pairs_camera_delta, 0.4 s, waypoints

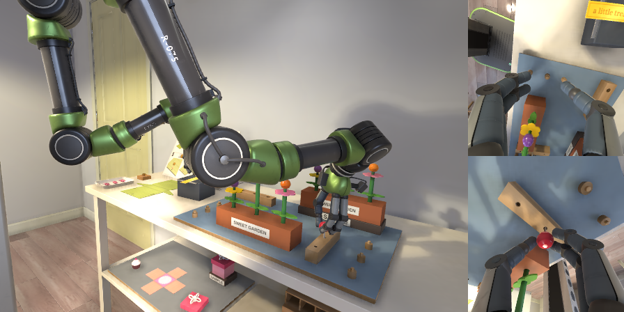R 231 176 674, -20 97 13, 22 17 -96, 20, tips 0 -22 146, 12 18 147, -12 13 147. L -122 41 900, -10 98 20, 51 -12 85, 47, tips 0 33 145, 12 -31 147, -12 -32 147. Camera 1114, 3 -99 -16

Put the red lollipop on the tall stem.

R: position x=+1 y=-14 z=-3 grip=-17 thumb thumb_x=+0 thumb_y=+5 thumb_z=-2 index index_x=+0 index_y=-5 index_z=-2 middle middle_x=+0 middle_y=-1 middle_z=-1 | L: position x=+0 y=+0 z=+0 grip=+1 thumb thumb_x=+0 thumb_y=+0 thumb_z=+0 index index_x=+0 index_y=+0 index_z=+0 middle middle_x=+0 middle_y=+0 middle_z=+0
